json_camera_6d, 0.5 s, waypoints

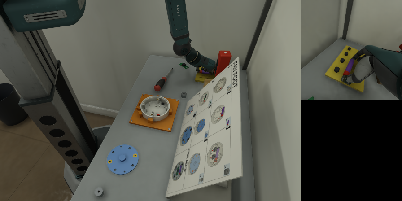R 284 -149 971, 19 34 92, 94 20 -27, 39, tips 15 10 124, 15 85 125, 6 44 66. Base. Camera 632, -5 -70 -71
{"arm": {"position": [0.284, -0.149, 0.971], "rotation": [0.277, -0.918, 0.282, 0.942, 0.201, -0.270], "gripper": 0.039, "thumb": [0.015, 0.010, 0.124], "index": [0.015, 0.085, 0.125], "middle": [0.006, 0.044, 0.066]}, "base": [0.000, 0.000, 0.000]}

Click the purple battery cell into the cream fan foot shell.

{"arm": {"position": [0.220, -0.146, 0.928], "rotation": [0.312, -0.911, 0.270, 0.927, 0.229, -0.297], "gripper": 0.024, "thumb": [0.015, 0.024, 0.123], "index": [0.016, 0.072, 0.125], "middle": [0.006, 0.045, 0.063]}, "base": [0.000, 0.000, 0.000]}
